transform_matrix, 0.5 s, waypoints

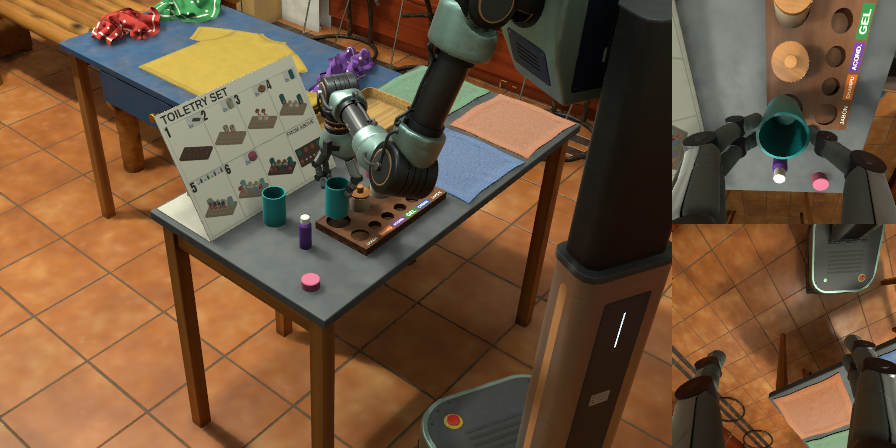R 293 -399 205, 0 0 -100, 0 100 0, 126, tips 0 -75 146, 12 74 147, -12 74 147. L 392 339 113, 0 0 -100, -90 -43 0, 46, tips 0 32 145, 12 -31 146, -12 -31 146. Base. Camera -974 910 1117, 74 -31 -60, -38 -93 1
right matrix: -1.000 0.000 -0.002 0.293 0.000 1.000 0.001 -0.399 0.002 0.001 -1.000 0.205; gripper: 0.126; thumb: 0.000 -0.075 0.146; index: 0.012 0.074 0.147; middle: -0.012 0.074 0.147
left matrix: 0.426 -0.905 0.003 0.392 -0.905 -0.426 0.003 0.339 -0.002 -0.004 -1.000 0.113; gripper: 0.046; thumb: 0.000 0.032 0.145; index: 0.012 -0.031 0.146; middle: -0.012 -0.031 0.146
base: 0.000 0.000 0.000

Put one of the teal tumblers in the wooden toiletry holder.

right matrix: -1.000 0.000 -0.002 0.293 0.000 1.000 0.002 -0.399 0.002 0.002 -1.000 0.205
left matrix: 0.430 -0.903 -0.005 0.386 -0.903 -0.430 -0.001 0.338 -0.001 0.005 -1.000 0.099; gripper: 0.031; thumb: 0.000 0.019 0.142; index: 0.012 -0.021 0.144; middle: -0.012 -0.021 0.144
